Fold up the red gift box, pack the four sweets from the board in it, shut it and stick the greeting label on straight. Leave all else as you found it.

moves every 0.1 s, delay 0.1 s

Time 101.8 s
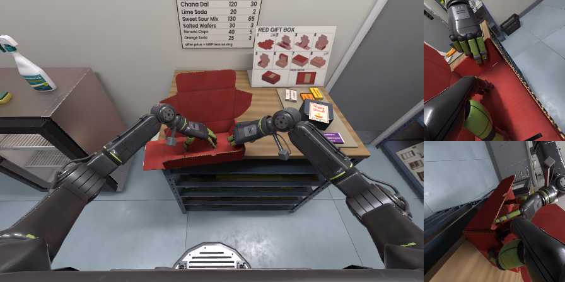C552 R529630352498588547401505485013t516539623i523569625m506567625r491540560l479540555e596598277 L488638351502600501401503484096t516509623i521395624m504393625r487393621l472396602e419595290 E500552

R498497500500500504500t503529485r500501497l500501498
R498496500499500505500
R497496499499500505500 Lt497499500m501507502
R496495499500500504500t503529485m499487494r499501499l500501499
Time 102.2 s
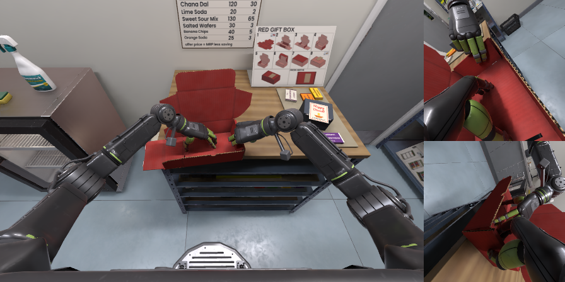C552 R530631352493589546401500485008t516541623i523565624m506563624r491541557l479541552e596599276 L488638351503600501401503484096t516509623i521395624m504394625r487393621l472396602e418595289 E500552

hold
R495495500
Rm500488495r500501499
hold
Lm500505502
R496497500501500499500
R496499500501500494500
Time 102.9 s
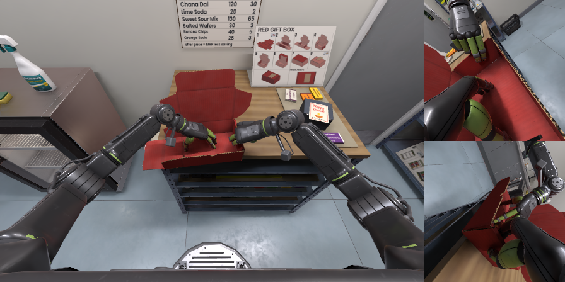C552 R529630352491588546401498486004t516543622i523562623m506562624r490542556l478542551e596599275 L488638351503600502401503484096t515510623i521395624m504394625r487393621l472396602e418595289 E500552

R497502500501500492500 Lt498498500
R497507500
R498512500
R498516500
